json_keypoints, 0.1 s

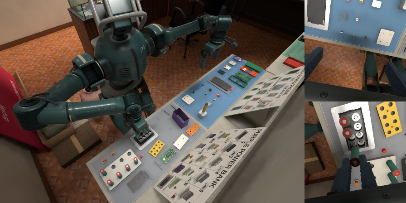R 367 -186 119, 0 0 -100, 100 0 0, 16. L 353 335 234, 0 0 -100, 0 -100 0, 110. Base. Camera 669 -351 778, -46 40 -79, 66 75 0
{"right": {"points": [367.9, -185.9, 239.3, 349.3, -185.7, 119.4, 385.6, -185.6, 119.3]}, "left": {"points": [352.8, 335.1, 354.3, 352.9, 270.1, 234.3, 352.8, 400.1, 234.3]}, "base": [0.0, 0.0, 0.000]}

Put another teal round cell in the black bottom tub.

{"right": {"points": [363.6, -163.2, 235.3, 349.0, -162.5, 115.4, 377.4, -162.4, 115.3]}, "left": {"points": [352.7, 335.1, 354.1, 352.8, 270.1, 234.1, 352.7, 400.1, 234.1]}, "base": [-0.1, 0.1, 0.000]}
